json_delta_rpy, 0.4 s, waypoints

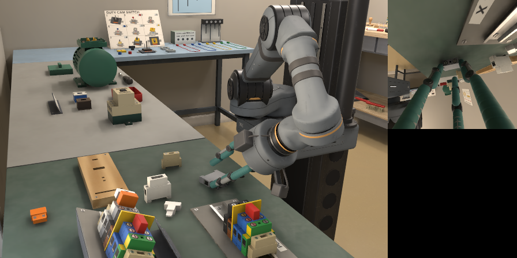R 377 261 30, 25 -73 -64, 72 58 -38, 47. Base. Camera 756 975 437, -37 -86 -35, -92 40 1

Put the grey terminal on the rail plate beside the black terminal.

{"arm": {"position": {"x": 2.9, "y": 6.9, "z": 26.6}, "rotation": {"roll": 5.1, "pitch": -0.2, "yaw": -0.4}, "grip": 0.26}, "base": {"forward": 0.0, "left": 0.1, "turn_left": 0.0}}
